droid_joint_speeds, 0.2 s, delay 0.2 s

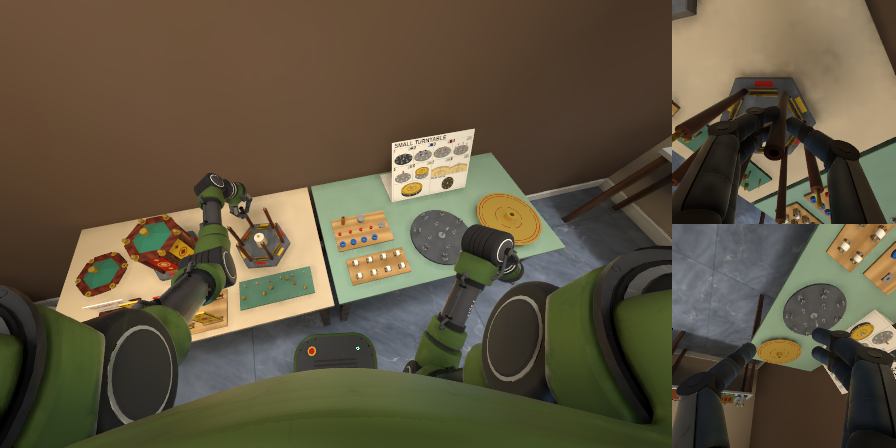R joints 28 -15 139 -47 -106 -85, 314 -452 1160, 30 -30 -91, 70 71 0, 61, tips 0 -40 145, 12 38 147, -12 38 147. L joints 17 31 52 32 -62 119, 668 355 970, -4 3 -100, 83 -55 -5, 5, tips 0 10 145, 12 -12 147, -12 -12 146. Torso joints 834. Base. Head -3 60. Camera 100 -3 1823, 50 -3 -87, -5 -100 0

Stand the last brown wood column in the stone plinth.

[0.00, 0.00, 0.00, 0.00, 0.00, 0.00, 0.51, 0.000, 0.000, 0.000, 0.000, 0.000, 0.000, 0.000, 0.000, 0.000, -0.01, 0.02, -0.05, 0.01, 0.03, -0.01, 0.82, 0.000, 0.071, 0.010, 0.000, -0.061, 0.005, 0.000, -0.056, 0.005, 0.000, 0.000, 0.000, 0.00, 0.00, 0.00]
